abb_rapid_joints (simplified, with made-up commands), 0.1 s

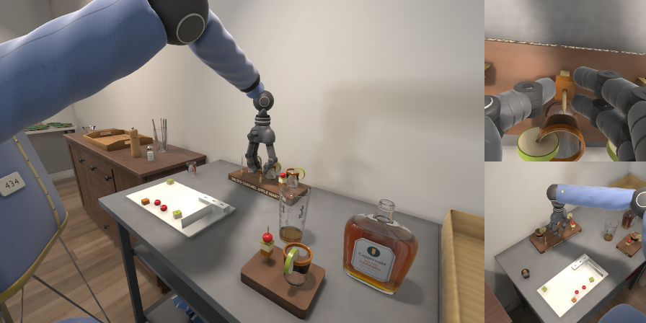R joints 123 3 -125 75 -66 39 42, 877 71 89, 0 0 -100, -48 88 0, 15, tips 0 -21 176, 15 17 178, -15 17 178. Torso joints 448. Base. Camera 529 -701 401, 31 90 -32, 95 -32 1
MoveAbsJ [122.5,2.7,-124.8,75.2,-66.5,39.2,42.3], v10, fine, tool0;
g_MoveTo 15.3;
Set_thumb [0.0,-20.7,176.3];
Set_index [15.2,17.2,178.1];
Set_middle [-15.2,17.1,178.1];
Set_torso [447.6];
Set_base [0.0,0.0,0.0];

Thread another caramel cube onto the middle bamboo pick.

MoveAbsJ [121.5,3.2,-124.5,76.0,-65.8,37.7,43.0], v150, fine, tool0;
g_MoveTo 0.8;
Set_thumb [0.0,-15.8,174.9];
Set_index [15.2,13.7,176.5];
Set_middle [-15.2,14.1,177.1];
